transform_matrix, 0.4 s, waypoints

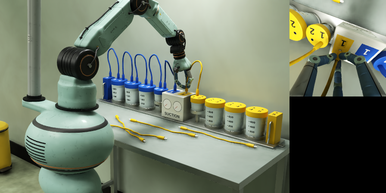R 650 -40 180, 20 -16 -97, 22 97 -11, 7, tips 0 -11 145, 10 6 145, -10 6 145. Base. Camera -986 -1175 676, 73 63 -27, 65 -76 0
matrix: -0.953 0.224 0.205 0.650 0.194 0.968 -0.157 -0.040 -0.234 -0.110 -0.966 0.180; gripper: 0.007; thumb: 0.000 -0.011 0.145; index: 0.010 0.006 0.145; middle: -0.010 0.006 0.145
base: 0.000 0.000 0.000

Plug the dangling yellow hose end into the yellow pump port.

matrix: -0.952 0.225 0.209 0.649 0.194 0.968 -0.156 -0.041 -0.237 -0.107 -0.965 0.174; gripper: 0.044; thumb: 0.000 0.021 0.119; index: -0.030 -0.016 0.100; middle: 0.028 -0.019 0.101
